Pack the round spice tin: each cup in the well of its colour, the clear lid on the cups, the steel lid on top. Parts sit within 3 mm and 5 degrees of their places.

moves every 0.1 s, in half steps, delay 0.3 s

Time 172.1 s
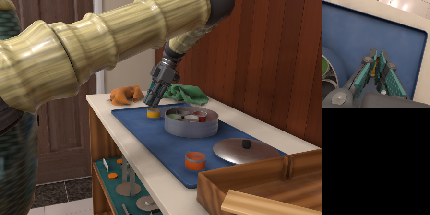C516 R492575541461590484461500592008e527487437

hold
hold
R500500500
hold
R500500500500500500519
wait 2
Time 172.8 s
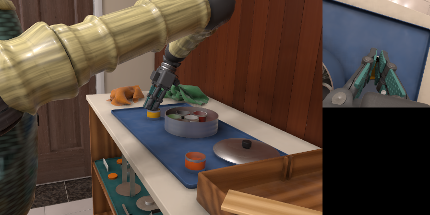C516 R492579541461590484461500592008e527490438

hold
R500484500
R500458500
R502434499500504500500
R505420497500512500500
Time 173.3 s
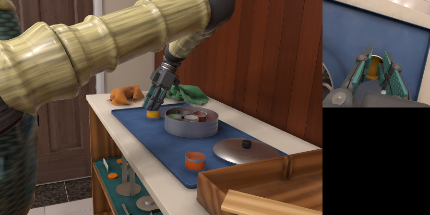C516 R492578541461590483461500592025e527489438

R518430492500516500500
R539460480498516500500
R563488467498518500500
R580498457500522500500
R592498449500526500500
